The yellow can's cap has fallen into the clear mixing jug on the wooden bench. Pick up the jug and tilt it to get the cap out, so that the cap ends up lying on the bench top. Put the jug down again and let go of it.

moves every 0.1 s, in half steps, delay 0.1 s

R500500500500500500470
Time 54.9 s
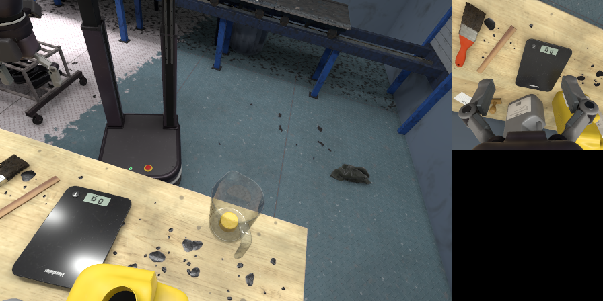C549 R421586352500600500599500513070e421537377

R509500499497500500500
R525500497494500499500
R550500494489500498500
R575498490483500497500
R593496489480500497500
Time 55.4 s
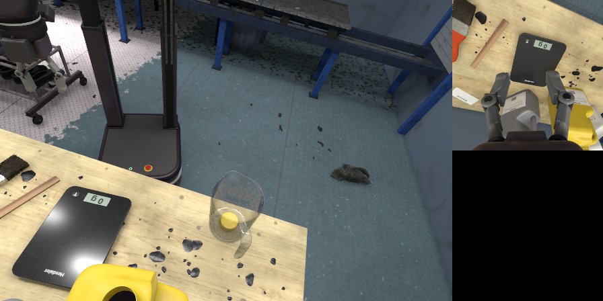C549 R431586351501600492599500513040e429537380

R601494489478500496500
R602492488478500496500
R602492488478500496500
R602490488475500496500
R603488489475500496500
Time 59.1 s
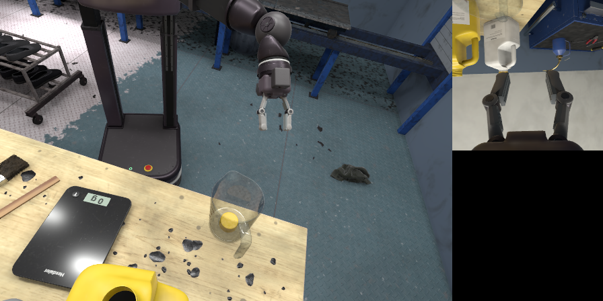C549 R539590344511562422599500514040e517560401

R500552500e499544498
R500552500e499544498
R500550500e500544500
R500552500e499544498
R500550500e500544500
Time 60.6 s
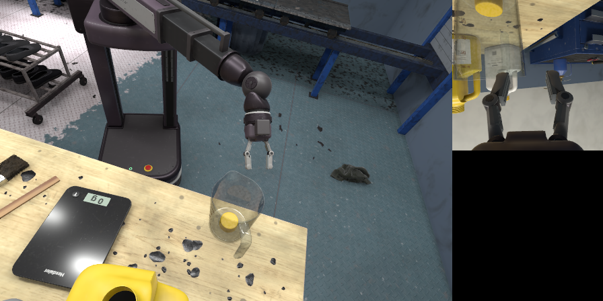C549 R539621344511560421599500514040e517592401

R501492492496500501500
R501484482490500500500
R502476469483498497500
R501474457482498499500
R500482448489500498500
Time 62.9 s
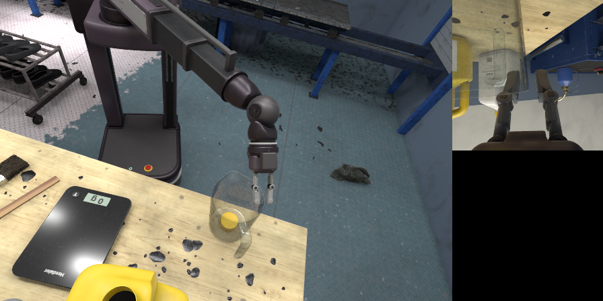C549 R540625323511567426599500514005e520592379

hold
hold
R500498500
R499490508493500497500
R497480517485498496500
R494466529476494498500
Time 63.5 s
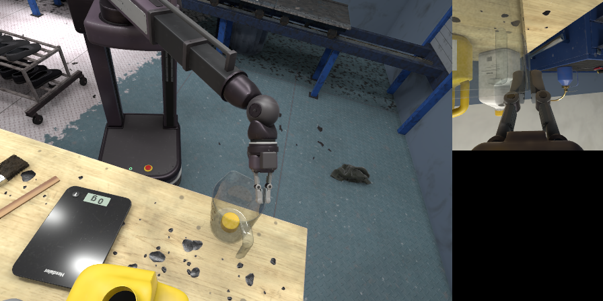C549 R540623324511564424599500514005e519592382

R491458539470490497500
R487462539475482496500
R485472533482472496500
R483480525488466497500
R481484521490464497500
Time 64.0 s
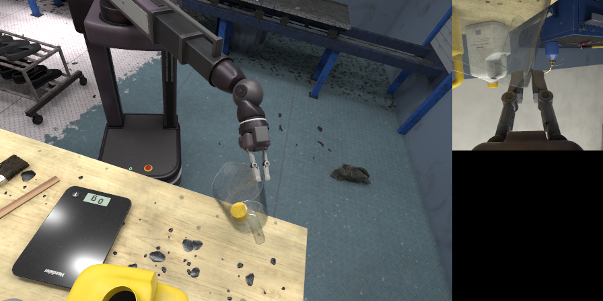C549 R537615333528547416595500531009e507592394

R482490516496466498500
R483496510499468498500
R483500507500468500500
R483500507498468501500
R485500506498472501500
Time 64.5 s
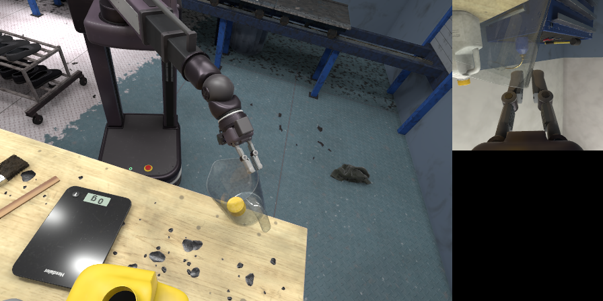C549 R532613336553545428581500559008e492592393

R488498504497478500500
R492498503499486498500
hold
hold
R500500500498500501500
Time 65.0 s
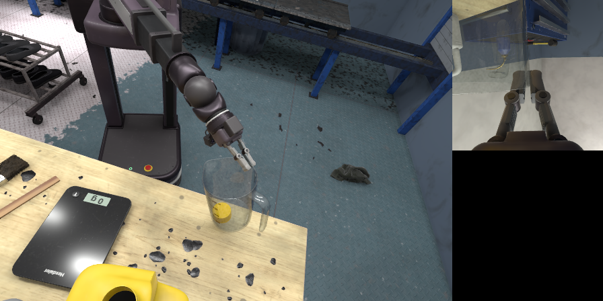C549 R530613337562544436572500570004e487592391

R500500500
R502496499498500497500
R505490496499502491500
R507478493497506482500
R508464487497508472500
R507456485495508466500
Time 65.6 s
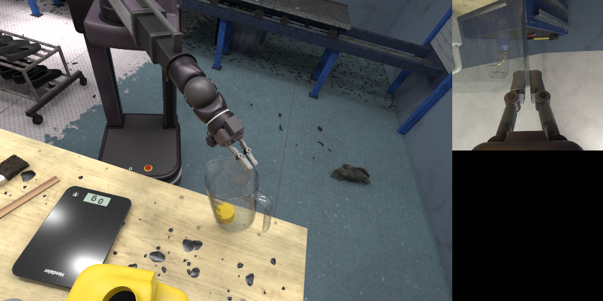C549 R531610336565537433573494568004e487592390

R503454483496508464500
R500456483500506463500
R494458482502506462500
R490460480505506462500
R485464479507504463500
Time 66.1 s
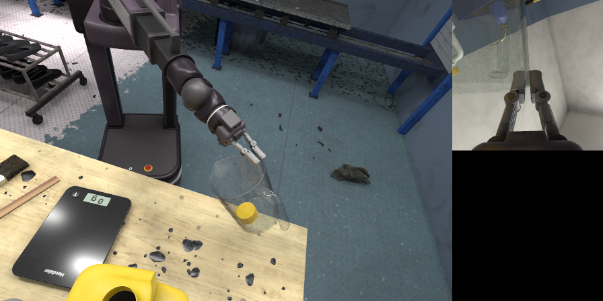C549 R531599331569514429571468563004e485592388

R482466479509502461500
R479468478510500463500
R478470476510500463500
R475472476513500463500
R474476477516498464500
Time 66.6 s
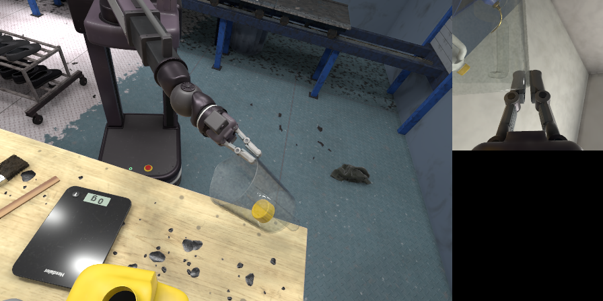C549 R525590325570497428556440557004e480592382

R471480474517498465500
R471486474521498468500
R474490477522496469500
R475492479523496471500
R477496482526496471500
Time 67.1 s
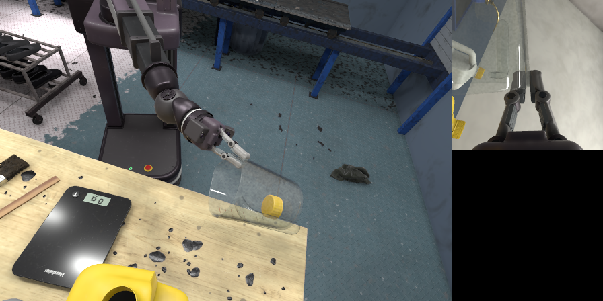C549 R518587318570489429532416544004e474592376

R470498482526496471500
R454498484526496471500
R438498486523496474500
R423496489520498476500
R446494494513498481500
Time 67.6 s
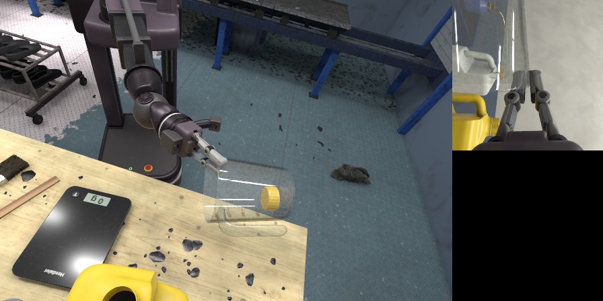C549 R506586314570489429508403523004e462592372

R506494501
R545498504
R542500504
R520498503
hold
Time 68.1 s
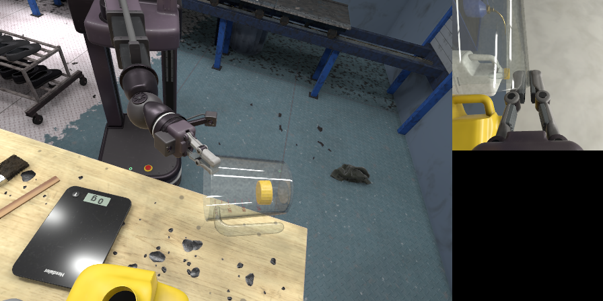C549 R508586314569488429502402519004e466592373

hold
hold
hold
R500498500502500499500
R500500500
R500504500
